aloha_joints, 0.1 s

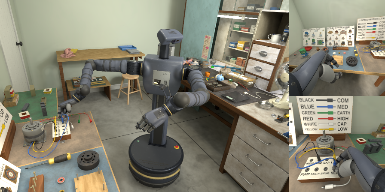R joints 98 87 -113 107 29 -56 131, 549 -547 64, 60 9 -80, 26 -96 9, 0, tips 16 38 124, 16 58 126, 7 45 63, -10 43 56, -22 42 51. L joints 84 9 -53 44 91 -62 3, 724 -23 218, -14 -56 -82, -86 48 -18, 8, tips 15 -30 125, 15 -62 125, 6 -44 74, -10 -40 66, -21 -39 60. Torso joints 583. Base. Camera 1433 116 722, -89 -16 -43, -20 98 4
[1.461, 0.165, -0.925, 0.763, 1.587, -1.076, 0.057, 0.08, 0.015, -0.030, 0.125, 0.015, -0.062, 0.125, 0.006, -0.044, 0.074, -0.010, -0.040, 0.066, -0.021, -0.039, 0.060, 1.711, 1.520, -1.976, 1.863, 0.514, -0.980, 2.292, 0.00, 0.016, 0.038, 0.124, 0.016, 0.058, 0.126, 0.007, 0.045, 0.063, -0.010, 0.043, 0.056, -0.022, 0.042, 0.051, 0.583, 0.000, 0.000, 0.000]

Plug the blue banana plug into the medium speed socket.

[1.463, 0.161, -0.925, 0.755, 1.588, -1.076, 0.053, 0.08, 0.015, -0.030, 0.124, 0.015, -0.063, 0.125, 0.006, -0.043, 0.074, -0.010, -0.040, 0.066, -0.021, -0.039, 0.060, 1.698, 1.512, -1.985, 1.867, 0.477, -0.988, 2.316, 0.00, 0.020, 0.069, 0.108, 0.023, 0.024, 0.109, 0.007, 0.045, 0.063, -0.010, 0.043, 0.056, -0.021, 0.041, 0.051, 0.582, 0.000, 0.000, 0.001]
